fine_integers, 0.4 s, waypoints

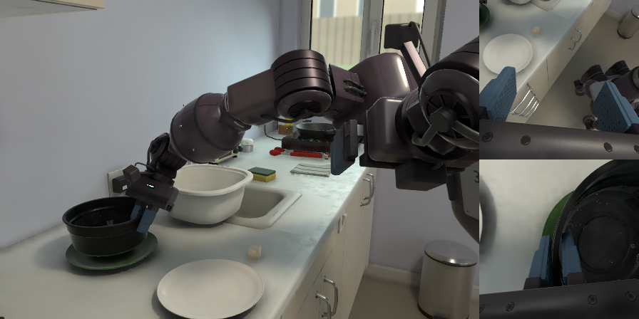R 781 -370 87, 47 27 -84, 79 -55 26, 11. L 532 78 320, -21 -83 -52, -95 30 -9, 94. Camera 823 426 430, -31 -92 -25, -95 32 0
78095,-36993,8732,-26200,-14890,-8787,1080,53203,7848,32013,12738,-18358,8264,9400

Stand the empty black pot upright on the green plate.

78091,-36967,8145,-26233,-14982,-9026,8,53152,7854,32056,12734,-18362,8270,9400
